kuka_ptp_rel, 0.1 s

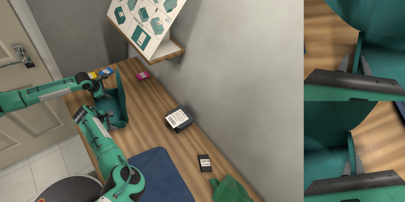R joints 47 -11 -102 65 19 -86 115, 491 143 24, 53 -22 -82, -37 -93 1, 9. L joints 2 25 -9 89 26 -54 -16, 583 354 21, 55 -9 -83, -35 -93 -13, 32. Torso joints 831. Base. Camera 330 -204 803, 46 37 -81, 75 -64 13

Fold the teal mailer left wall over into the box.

R: PTP_REL {A1 0.00, A2 0.04, A3 -0.02, A4 0.14, A5 -0.04, A6 -0.09, A7 0.06}
R: GRIP(0.0)
L: PTP_REL {A1 0.31, A2 1.45, A3 -0.25, A4 1.00, A5 3.85, A6 -1.64, A7 -1.41}
L: GRIP(30.4)
